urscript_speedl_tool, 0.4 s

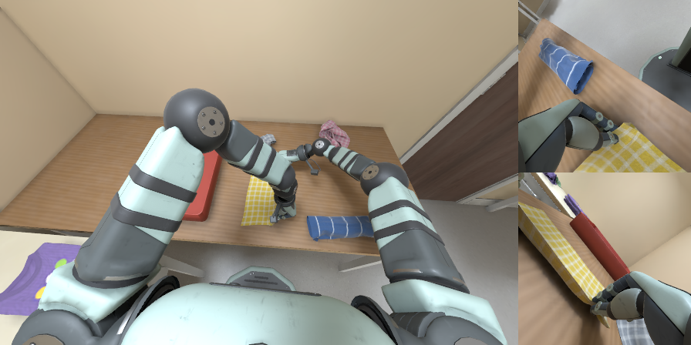R 80 609 447, -36 93 3, -93 -36 7, 0, tips 14 32 106, 20 42 105, 6 41 107, -8 36 47. L 65 609 231, -50 87 4, -86 -50 6, 0, tips 12 -31 106, 22 -39 105, 7 -43 107, -8 -36 47. Base. Head 5 55. Camera 639, 0 82 57, 100 0 0

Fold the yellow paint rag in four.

speedl(in_tool([0.000, -0.036, 0.001, -0.05, -0.01, 0.00]), a=5) # right
rq_move(255) # right
set_thumb([0.000, 0.000, 0.000]) # right
set_index([0.000, 0.000, 0.000]) # right
set_middle([0.000, 0.000, 0.000]) # right
set_ring([0.000, 0.000, 0.000]) # right
speedl(in_tool([-0.002, -0.034, -0.004, -0.09, 0.01, -0.01]), a=5) # left
rq_move(255) # left
set_thumb([0.000, 0.000, 0.000]) # left
set_index([0.000, 0.000, 0.000]) # left
set_middle([0.000, 0.000, 0.000]) # left
set_ring([0.000, 0.000, 0.000]) # left
set_base([0.000, 0.000, 0.000])
set_head([0.00, 0.00])
